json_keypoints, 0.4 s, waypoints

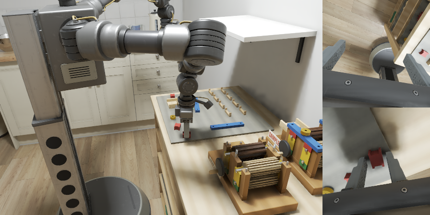R 407 -295 34, 0 0 -100, -43 -90 0, 37. L 552 310 220, 0 0 -100, 0 -100 0, 110. Base. Camera 68 -1049 575, 27 85 -46, 95 -32 -5
{"right": {"points": [407.1, -294.7, 153.6, 418.9, -269.0, 33.6, 394.5, -320.4, 33.6]}, "left": {"points": [551.7, 310.5, 340.0, 551.6, 245.4, 220.1, 551.7, 375.4, 220.0]}, "base": [0.0, 0.0, 0.000]}

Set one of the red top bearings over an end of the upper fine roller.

{"right": {"points": [407.5, -294.8, 153.1, 411.5, -285.8, 33.1, 402.9, -303.8, 33.1]}, "left": {"points": [551.7, 310.3, 340.1, 551.6, 245.3, 220.1, 551.6, 375.3, 220.0]}}
